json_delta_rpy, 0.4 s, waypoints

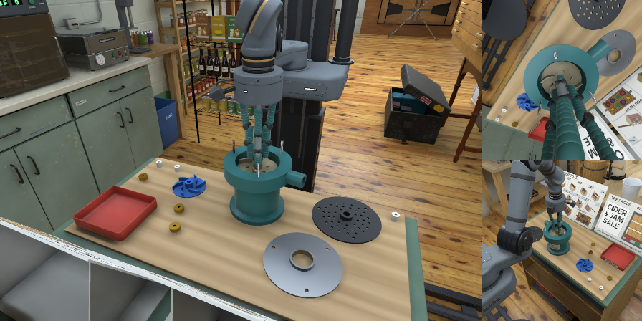R 521 59 987, 0 1 -100, 16 99 0, 24. Base. Camera 1078 254 1334, -78 -34 -52, -38 92 -2

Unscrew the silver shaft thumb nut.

{"arm": {"position": {"x": 0.6, "y": -0.7, "z": 2.0}, "rotation": {"roll": 0.0, "pitch": -0.1, "yaw": 0.0}, "grip": 0.27}, "base": {"forward": 0.1, "left": -0.1, "turn_left": 0.0}}
